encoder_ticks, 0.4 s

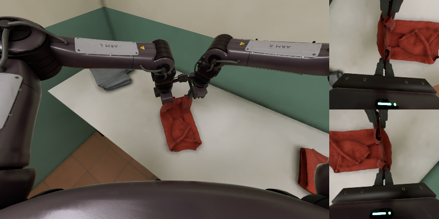R joints 107 36 -114 96 -61 7 49, 556 -127 155, 18 16 -97, 96 19 21, 4. L joints 105 12 -109 91 -67 1 89, 532 -8 154, 23 -7 -97, -96 -19 -21, 4. Torso joints 737. Base. Head 0 54. Camera 135 0 637, 58 0 -82, 0 -100 0
3260,2455,754,3139,1351,2130,2605,4,3238,2190,803,3079,1289,2065,3066,4,737,0,0,2048,2048,2667

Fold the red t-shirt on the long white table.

3252,2440,750,3110,1355,2139,2594,6,3232,2186,797,3060,1297,2067,3053,3,737,-80,-16,2048,2048,2666
